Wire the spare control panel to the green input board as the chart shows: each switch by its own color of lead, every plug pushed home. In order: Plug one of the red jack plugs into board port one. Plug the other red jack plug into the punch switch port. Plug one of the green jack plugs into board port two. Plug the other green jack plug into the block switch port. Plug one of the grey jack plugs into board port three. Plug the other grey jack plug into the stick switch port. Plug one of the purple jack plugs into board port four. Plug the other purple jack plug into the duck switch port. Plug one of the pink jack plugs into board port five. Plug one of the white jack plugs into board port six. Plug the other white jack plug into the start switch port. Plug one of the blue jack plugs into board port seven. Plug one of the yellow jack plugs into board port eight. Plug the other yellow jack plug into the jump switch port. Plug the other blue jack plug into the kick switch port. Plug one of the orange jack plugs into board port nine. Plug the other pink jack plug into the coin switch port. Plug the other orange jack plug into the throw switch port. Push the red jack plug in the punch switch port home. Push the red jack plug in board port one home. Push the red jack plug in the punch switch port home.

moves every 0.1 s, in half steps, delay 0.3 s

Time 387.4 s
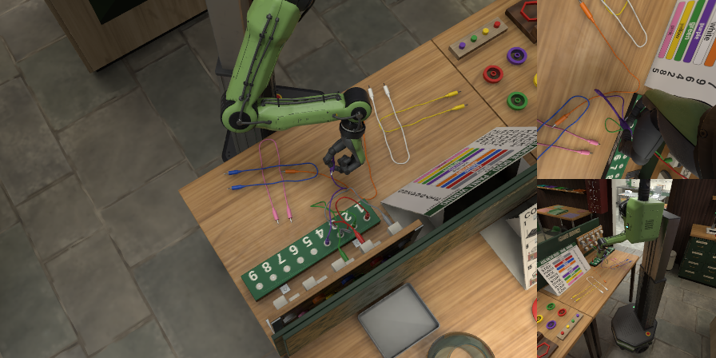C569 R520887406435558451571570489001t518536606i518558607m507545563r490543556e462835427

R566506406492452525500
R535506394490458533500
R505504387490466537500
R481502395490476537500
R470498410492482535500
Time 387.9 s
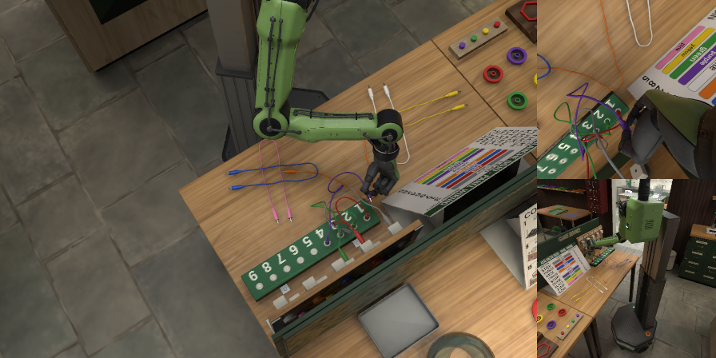C569 R542889385454547425555582517001t518536606i519558608m507545563r490543555e481839424

R474496436496490524500
R486498471499496512500
Rt501507496i501492496
Rt500504498i500495498
Rt500503499i500496498
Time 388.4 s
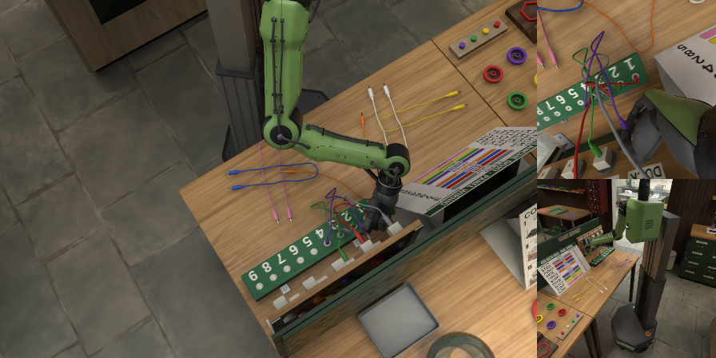C569 R538889362457530415526594520001t518536606i519558608m507545563r490543555e488835416

Rr500500501
hold
Rt500504498m500500501
hold
hold
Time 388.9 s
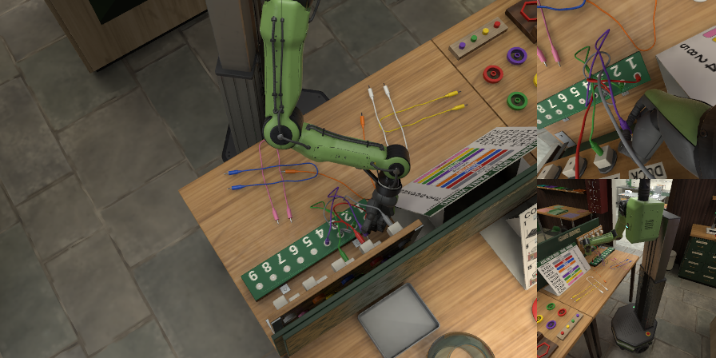C569 R538889362457529415526595520001t518535606i518558608m507545563r490543556e488835415

hold
R506500498498494494500
R512500493497490490500
R509500491498492494500
R505500492
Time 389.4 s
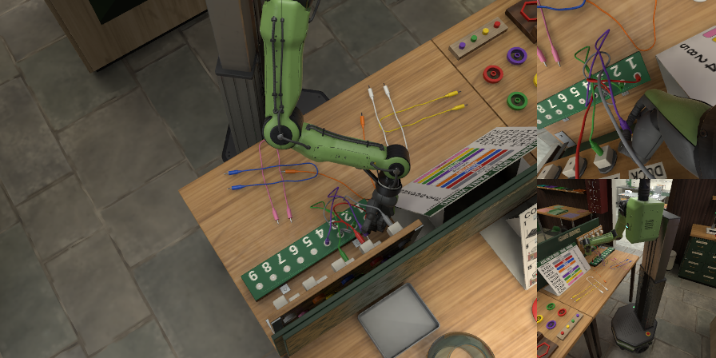C569 R538889362457529414526595520001t518536606i518558608m507545564r490543556e488835415

R505500492
R505500492
R505500492
R506500494
hold
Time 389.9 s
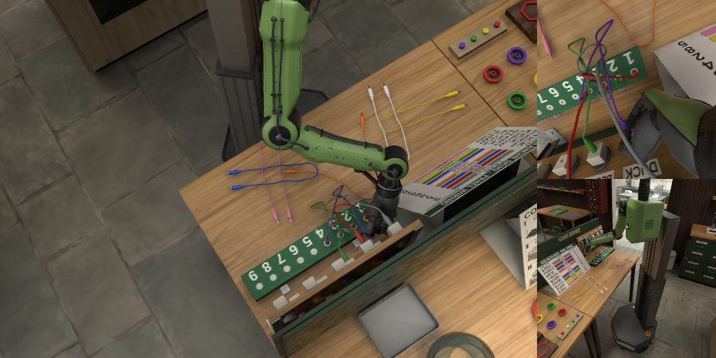C569 R540889359463530412529594519001t518536606i518558608m507545564r490543556e487834415

hold
hold
R504498496t500506497i501493496
R503498492t501509496i502491495
R503498490498500500500t501510495i502490495
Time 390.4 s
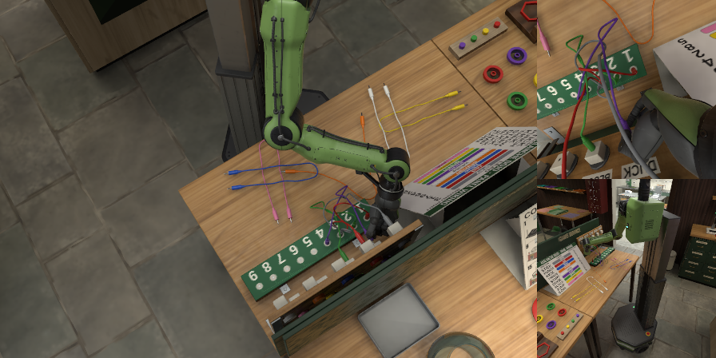C569 R541889358463530412528594519001t518536606i518558608m507545564r490543556e488834414

R501498488t501512493i503488493m500500499
R503500490t501514492i502486492
R504504494t501516491i500485490
R504502494t502517490i497484489r500500499
R505500492t503519488i500482487
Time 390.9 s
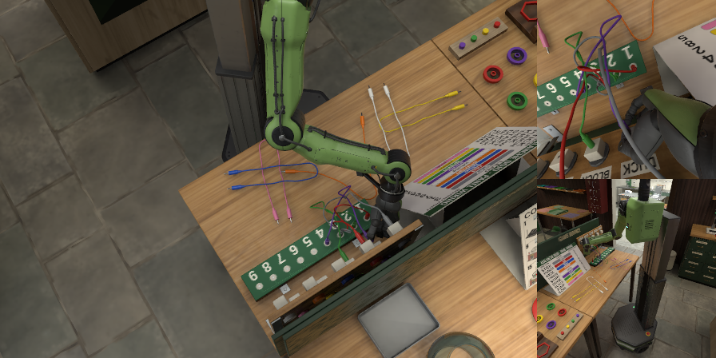C569 R542888357463529412528594519000t518536605i525557607m507545563r490543556e489834414

R507500490
hold
R505498490
hold
hold
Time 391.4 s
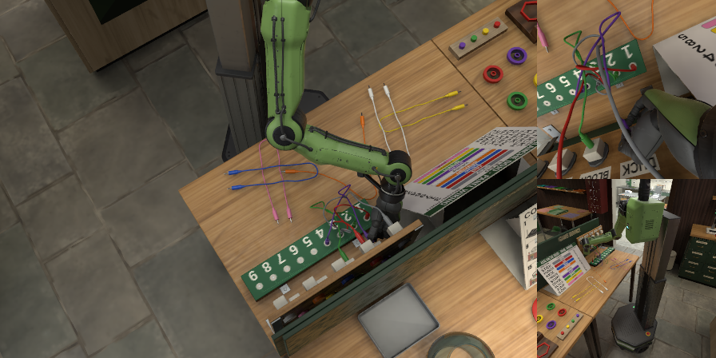C569 R542889356462529412528594519001t518536606i519558607m507545563r490543555e490834414

R506498496
R504498500
R502498496
R502498494
R504500494
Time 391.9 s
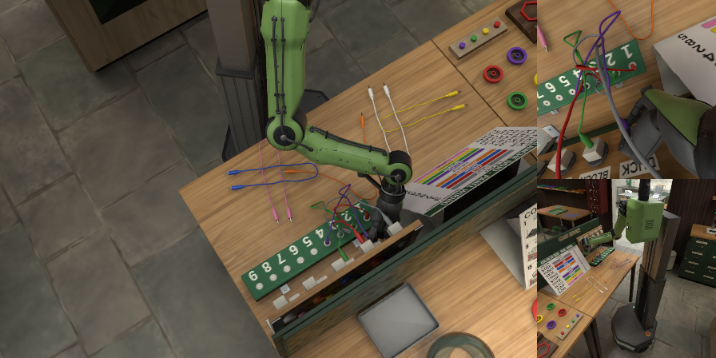C569 R542889356462529412528594519001t519536607i519558607m507545563r490543555e490834414

R505504492500500500500
R507502492
R507498492
R507498490
Rt501520486i504482489
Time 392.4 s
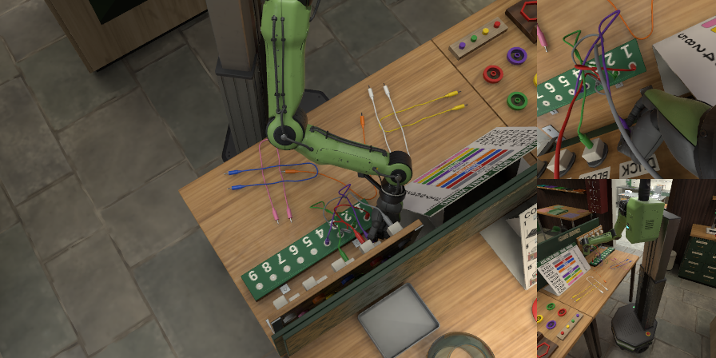C569 R542889356462529412528594519001t519536607i519558607m507545563r490543555e490834414

R505500490
R505500490
hold
hold
hold
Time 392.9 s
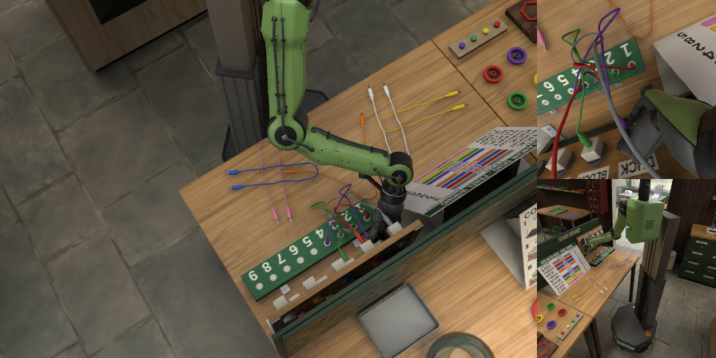C569 R542889356462529412528594519001t520536607i519558606m507545563r490543555e491834414

R502500498t500511494i502490496
R502500504t499500500i500499500
R507498518502500498500t500498500i500501500
R514496535504500498500t500497500i499503499
R514496559508498497500t500495501i499505500
R511496579510498497500t499496500m500499505r500498504
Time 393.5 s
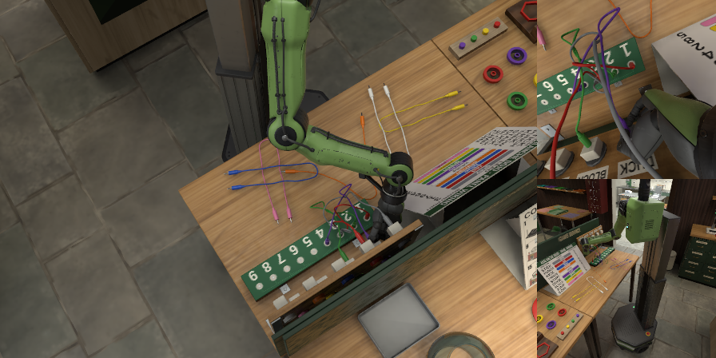C569 R543889356463530412529594520001t520535607i519558607m507545563r490543555e491834414

R506494596512500497500i500503501m500498507r500499505
R501488606514500495500t499499499i500502501m500499507r500499505
R491480609514500495500t499500500m500500506r500499506
R479470604512500497500t499500500
R466458596510500497500m500500503r500499504
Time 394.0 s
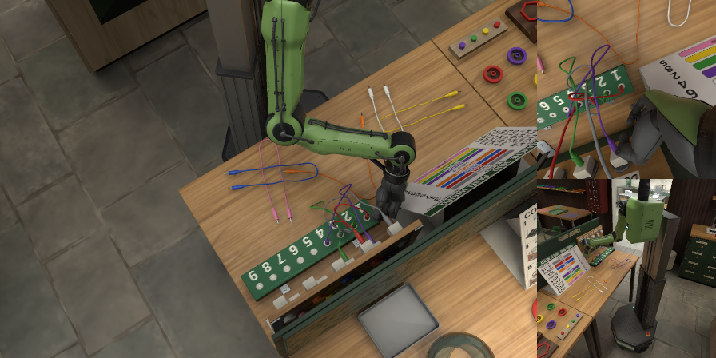C569 R546888372465537414531591527008t519530607i518563607m507543567r490542559e489838420

R458448589508502497500
R451440579506502498500
R450440565504500498500
R466462538502500500500
R487486513
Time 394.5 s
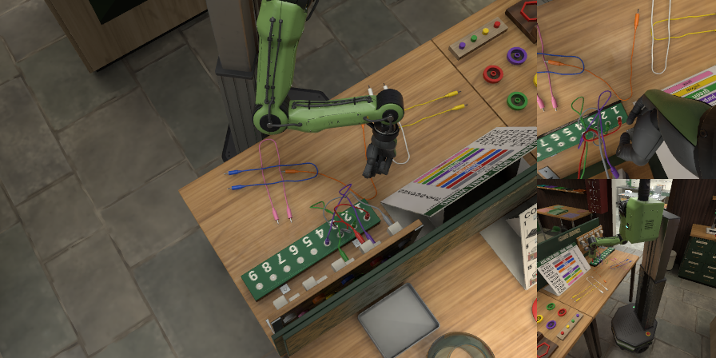C569 R540879399467548418535586536008t518530607i518564608m507543574r490540566e480842429

hold
hold
hold
hold
R498500502
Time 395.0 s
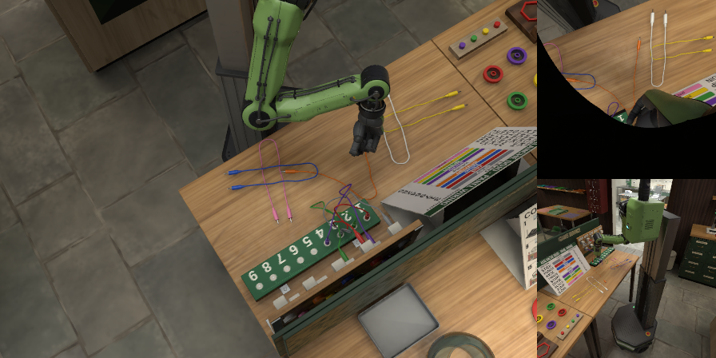C569 R533871409468550419536585538008t518530607i518564608m507543574r490540566e474842432

R498500502500500500500
R500500502
hold
hold
hold
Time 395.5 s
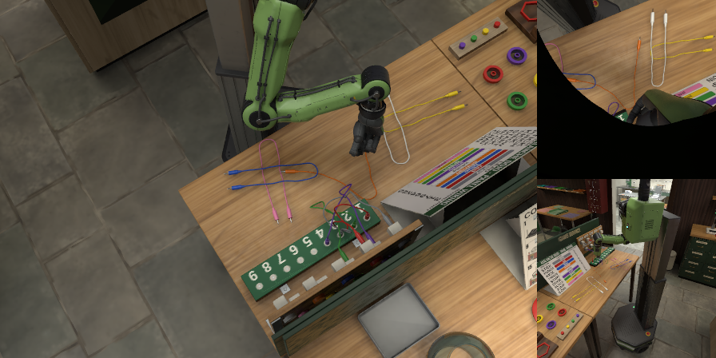C569 R533871409467550420535585538008t518530607i518564608m507543574r490540566e474842432

B497500503
R500500500 B487500511
B474500521
B461499530
B450498539
R494498502 B442498545
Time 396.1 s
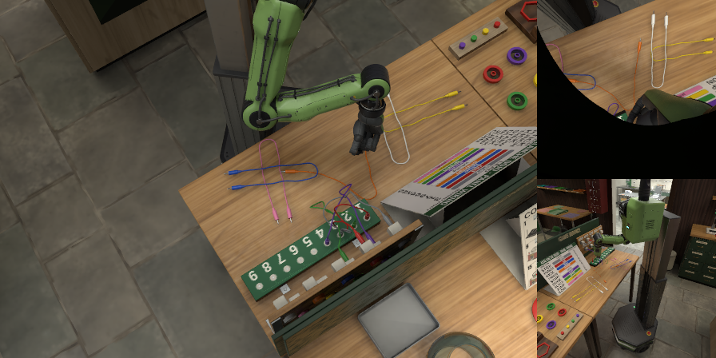C569 R532872411470550419534585540008t518530607i518564608m507543574r490540566e471842432

B438497548
B438497550
B439497548
B444498543
B453498536
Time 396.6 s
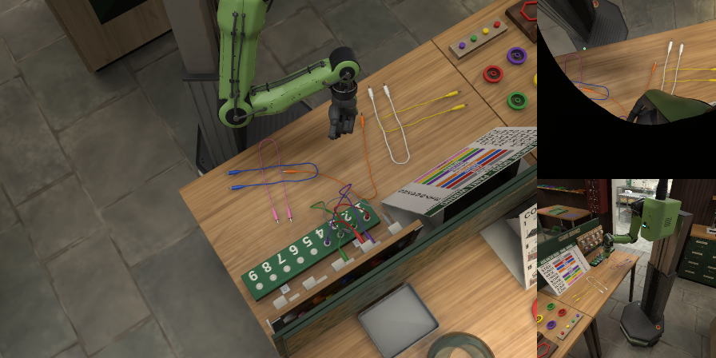C569 R517871424484550415527585545008t518530607i518564608m507543574r490540566e455842434

B464499528
B477499518
R506502500 B489500507
B491500498
B482500491
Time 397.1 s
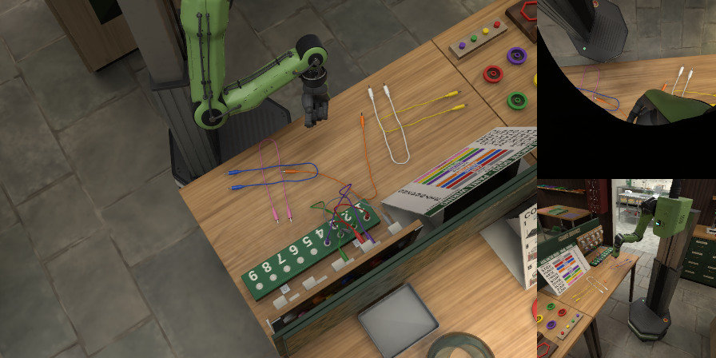C569 R504871430495550414522585548008t518530607i518564608m507543574r490540566e443842434

B469500486
B456501479
B446501474
B440501473
B437501472
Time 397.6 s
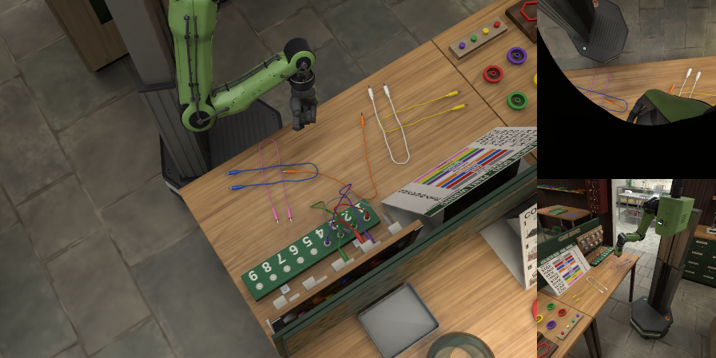C569 R490871426491550414523585547008t518530607i518564608m507543574r490540566e426842431

B438502471
B442501473
B448501477
B458501481
B470501485
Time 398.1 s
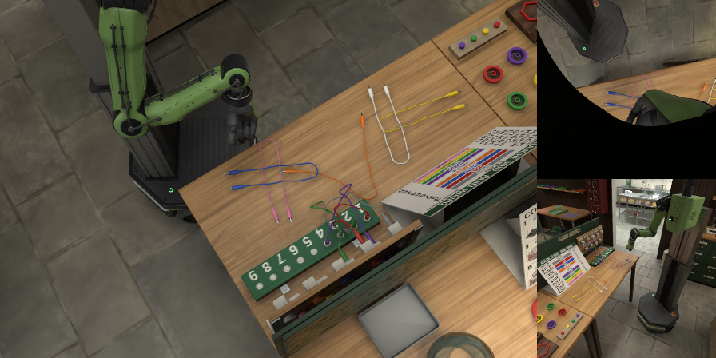C569 R452871418484550415527585545008t518530607i518564608m507543574r490540566e394842429

B484500493
hold
hold
hold
hold
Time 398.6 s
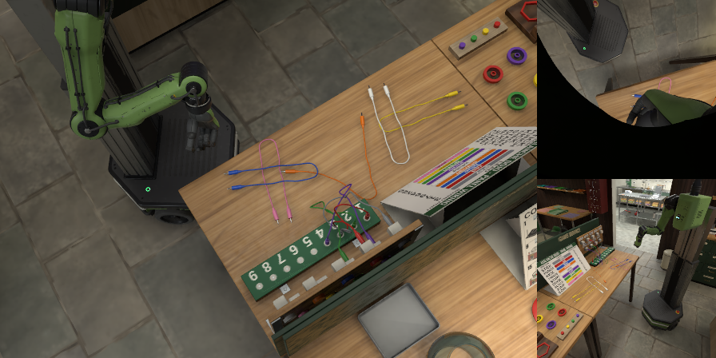C569 R429871414479550416530585543008t518530607i518564608m507543574r490540566e368842429

hold
hold
hold
hold
R509512453489512481500
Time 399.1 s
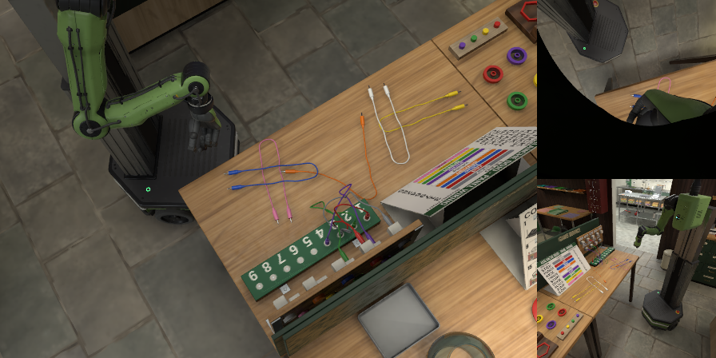C569 R430871414479550416530585543008t518530607i518564608m507543574r490540566e369842429

R518520405477522461500
R531512384477520449500
R545498387482514445500
R560486402490506443500
R569476419498498442500
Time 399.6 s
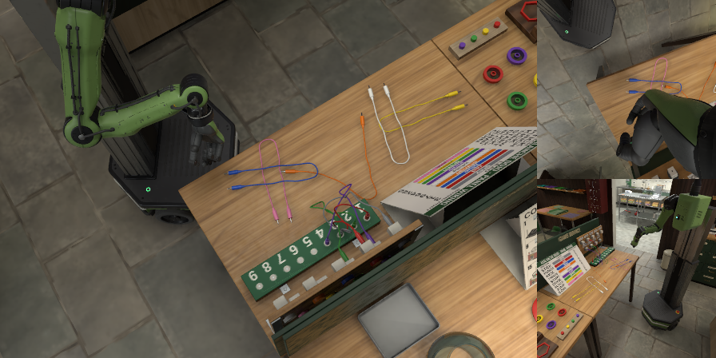C569 R433873402479544413548582530008t518530607i518564608m507543574r490540566e366836420

R574468437507492445500
R577466451517488449500
R580462469525484454500
R585458486532480462500
R589456506538478469500
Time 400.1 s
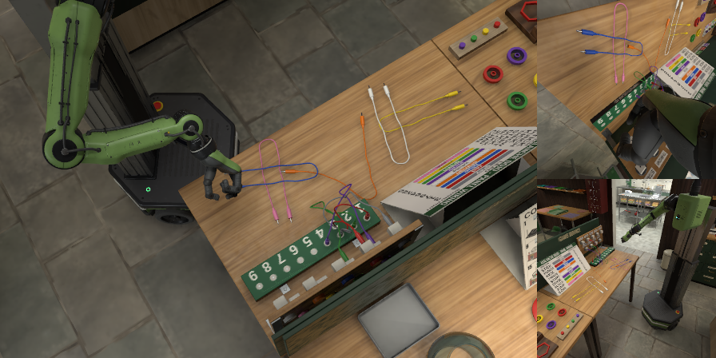C569 R450868379500548412583550527008t518530607i518564608m507543574r490540566e365812396

R584456523545478477500
R575456537549476487500
R561460544548478495500
R536474532530486500500
hold
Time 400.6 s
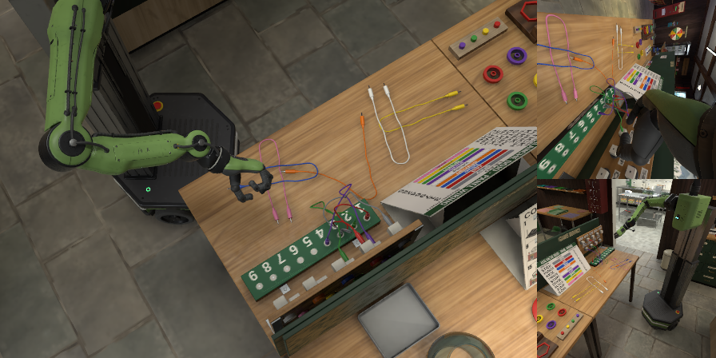C569 R473858380531569435585511552008t518530607i518564608m507543574r490540566e379781381

hold
hold
hold
R502500500500500500500
R502500500
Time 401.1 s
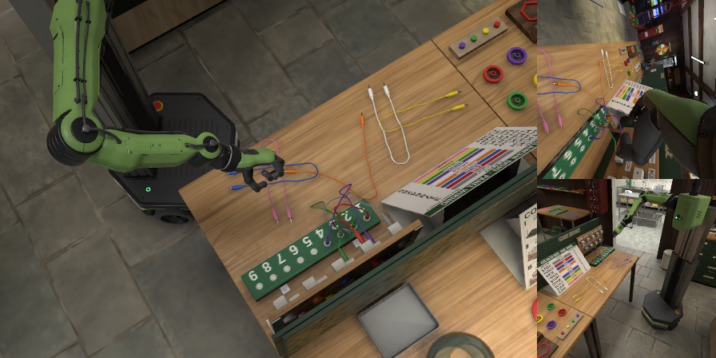C569 R480854386536579451580500560008t518530607i518564608m507543574r490540566e389769380

R502500498
hold
hold
R500500502
hold
